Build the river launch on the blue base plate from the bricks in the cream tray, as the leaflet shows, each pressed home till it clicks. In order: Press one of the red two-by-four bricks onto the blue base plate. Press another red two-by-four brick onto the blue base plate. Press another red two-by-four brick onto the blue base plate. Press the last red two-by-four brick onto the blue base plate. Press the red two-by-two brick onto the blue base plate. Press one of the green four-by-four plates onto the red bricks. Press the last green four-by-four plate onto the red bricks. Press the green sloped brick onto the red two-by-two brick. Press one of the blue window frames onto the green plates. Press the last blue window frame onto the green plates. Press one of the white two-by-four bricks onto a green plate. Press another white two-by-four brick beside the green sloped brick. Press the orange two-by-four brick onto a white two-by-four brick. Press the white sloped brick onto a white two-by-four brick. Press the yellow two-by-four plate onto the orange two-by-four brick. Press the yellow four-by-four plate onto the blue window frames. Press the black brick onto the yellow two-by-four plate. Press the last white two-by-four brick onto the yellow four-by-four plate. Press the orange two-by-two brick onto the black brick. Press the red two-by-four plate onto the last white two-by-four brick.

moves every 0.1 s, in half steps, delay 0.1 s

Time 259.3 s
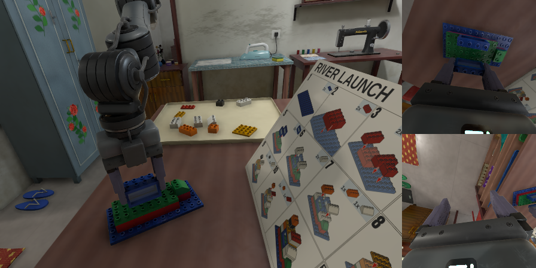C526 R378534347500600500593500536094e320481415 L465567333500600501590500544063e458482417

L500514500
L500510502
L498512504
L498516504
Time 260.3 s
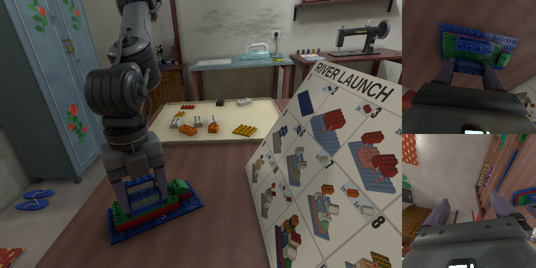C526 R378534347500600500593500536094e320481415 L465572333500600500590500544063e459481415

L500502500500500500509
hold
L500500500
L500496500
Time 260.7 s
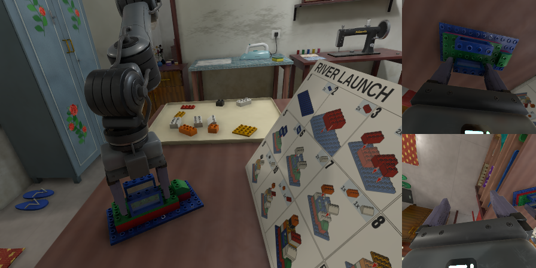C526 R378534347500600500593500536094e320481415 L465572333500600500590500544073e459482415

L500488500
L500474500
L500452502
L503432508
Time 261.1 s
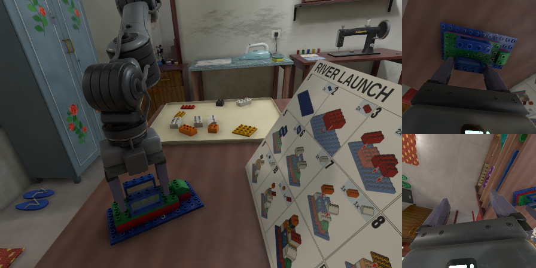C526 R378534347500600500593500536094e320481416 L465569332500600500590500544072e459482416

L513426528
L524430551500500500503
L535454575
L543478592502498500500
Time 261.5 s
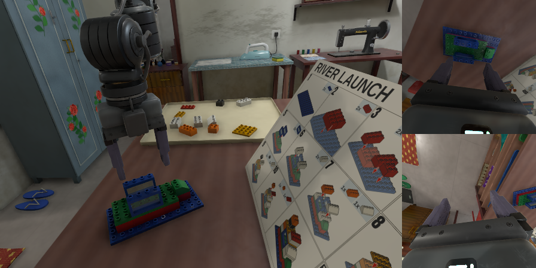C526 R378534346500600500593500536094e320481416 L468553338500600499590500544072e454484426

L546498601
L546512601500498500500
L546516599500498500500
L546516599
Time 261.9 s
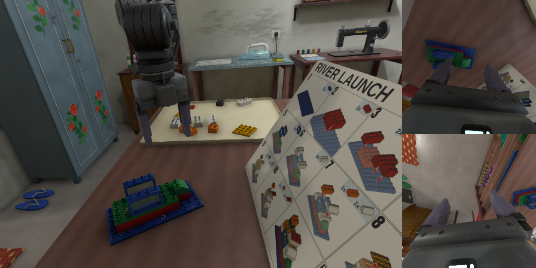C526 R378534347500600500593500536094e320481416 L479552362500600499589500545075e447485446

L544516596500498500500
L544516598
L546514599502498500500
L546514599
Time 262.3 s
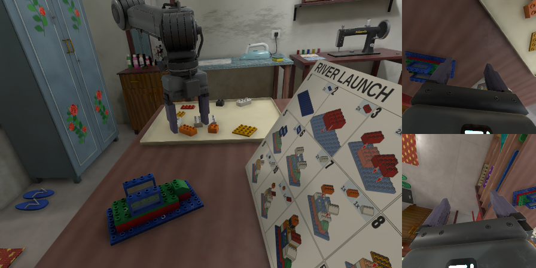C526 R378534347500600500593500536094e320481416 L488555381500600499589501546075e441483454

L546514597500498498500e486494528
L546516599e493494525
L548514599500498500500e494494517
L544514598e498494512
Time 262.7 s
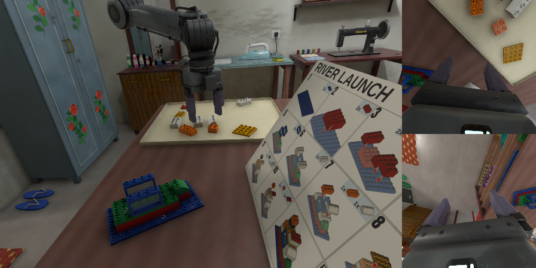C526 R378534347500600500593500536094e320482416 L499558403500600500588500547075e437482460

L544516598500498500500e504496515
L546516599
L546514597502498500500
L548514597
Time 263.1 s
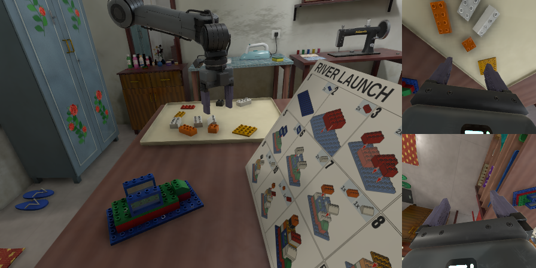C526 R378534347500600500593500536094e320481416 L508562425500600499587501549075e438481463

L548514599500498498500
L546514601500498498500
L544514600500498500500
L546514597500498500500
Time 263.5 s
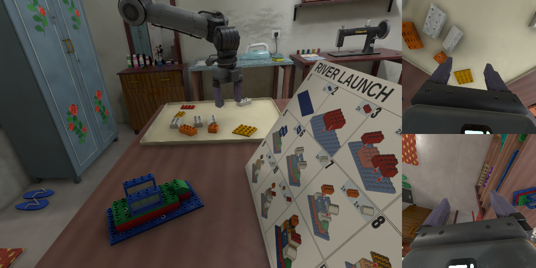C526 R378534347500600500593500536094e320481416 L519565447500600500587500550075e445479470

L546514599
L546514599502498500500
L546514599
L546514597500498500500
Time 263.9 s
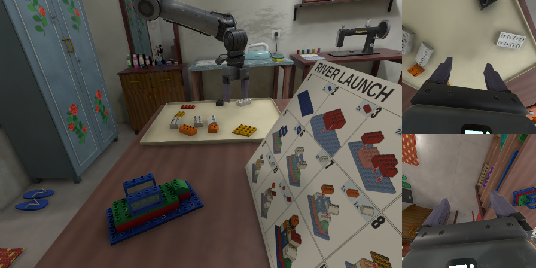C526 R378534347500600500593500536094e320481416 L530569471499600500586500551075e459474479

L539516586
L533516571500498498500
L520516547
L511516528
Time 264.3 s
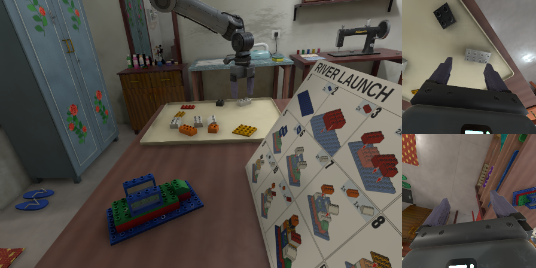C526 R378534347500600500593500536094e320481416 L538572487500600499585501552075e469470482

L505512511
L502506502
hold
hold
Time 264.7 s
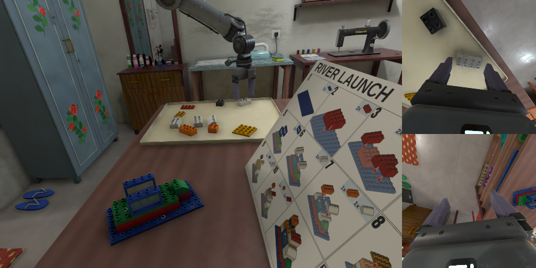C526 R378534347500600500593500536094e320481416 L540574491500600500585500552075e473468482

hold
L500510500
L500520502500498500500
L500524500
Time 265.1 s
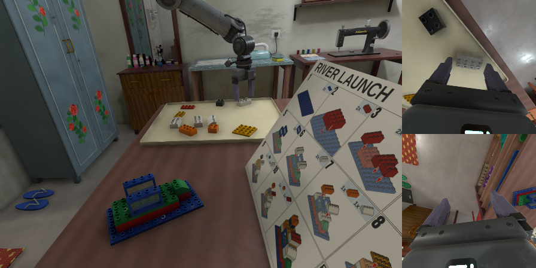C526 R378534347500600500593500536094e320481416 L539576491500600500585500552075e473468482

L500522500
L500516498
L500508500
hold
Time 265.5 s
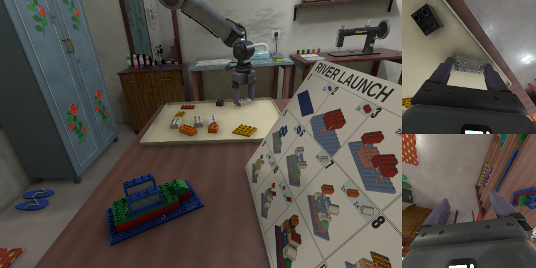C526 R378534347500600500593500536094e320481416 L540580491500600500585500553075e476469480

hold
L500500500500500500477
hold
hold
hold
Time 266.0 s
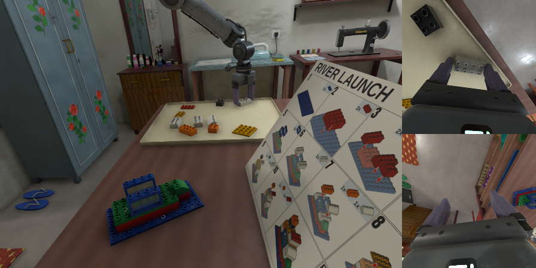C526 R378534347500600500593500536094e320481416 L539580491500600500585500553066e476469480

hold
hold
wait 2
L500490500
L500480498
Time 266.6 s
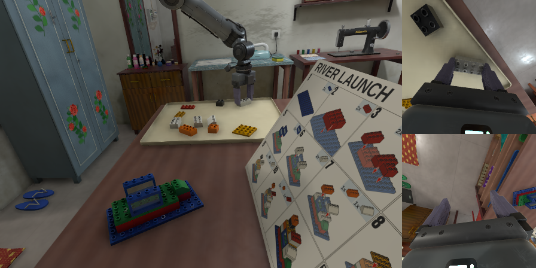C526 R378534347500600500593500536094e320481416 L539580491500600500585500553062e476469480

L492474487500504500500
L484472470500510500500
L469476446500516500500e446516499
L457480424500522502500e439520492
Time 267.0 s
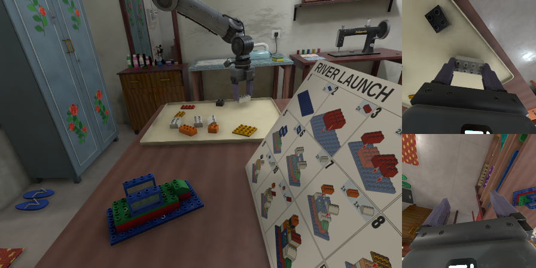C526 R378534347500600500593500536094e320481416 L537574487500600500588500548062e470469482

L451486409500526502500e441518490
L450488405500530500500e445514491
L448490405498530500500e449512489
L448490405498528500500
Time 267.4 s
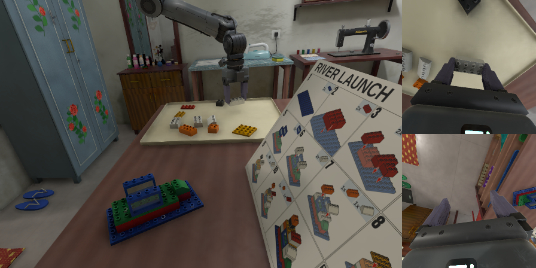C526 R378534347500600500593500536094e320481415 L526570467500600500596500529062e456473481

L448490405500528500500
L448490405500528502500
L448490405500528502500
L450490405500530500500
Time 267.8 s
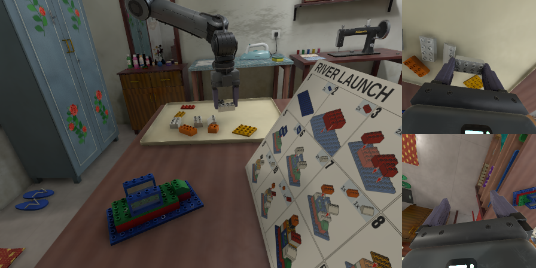C526 R378534347500600500593500536094e320482415 L514568446500600500600500508062e448475478

L450490405498530500500
L447490407498528500500
L447490407500528500500
L448490405500528500500
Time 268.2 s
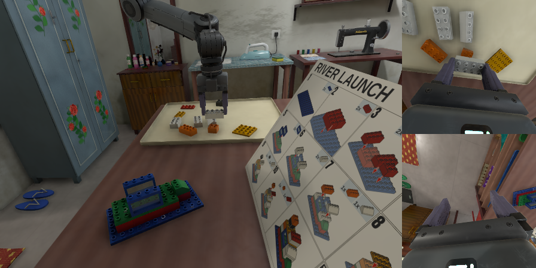C526 R378534347500600500593500536094e320481415 L503566425500600500599500485062e445476477

L450488405500528502500
L448490405500530502500
L450490405500530500500
L450490405500528500500
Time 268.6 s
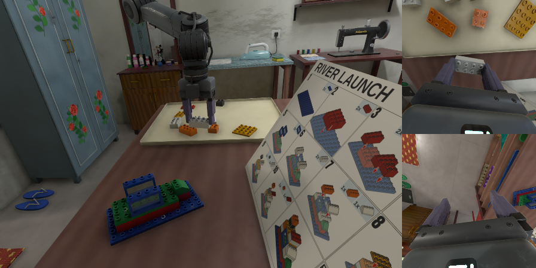C526 R378534347500600500593500536094e320481415 L491564404500600500593500464062e447478472

L448488405500528500500
L448488405498528500500
L447490407498530502500
L447490407500530502500
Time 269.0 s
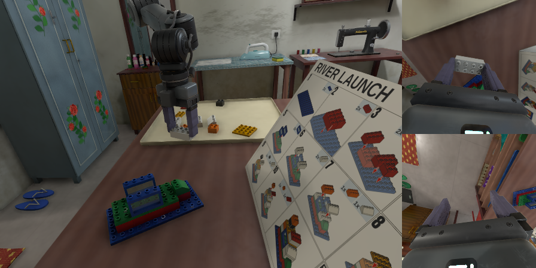C526 R378534347500600500593500536094e320481415 L479561383500600500583500444062e453482463

L448490405500528500500
L448490405500528500500
L450488405500528500500
L448488405500528500500
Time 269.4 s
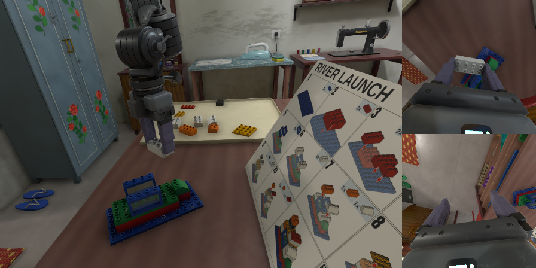C526 R378534347500600500593500536094e320481415 L468559362500600500569500427062e456484447

L448490405500528500500
L449494407500528502500
L456502416500526502500
L463508431498520500500
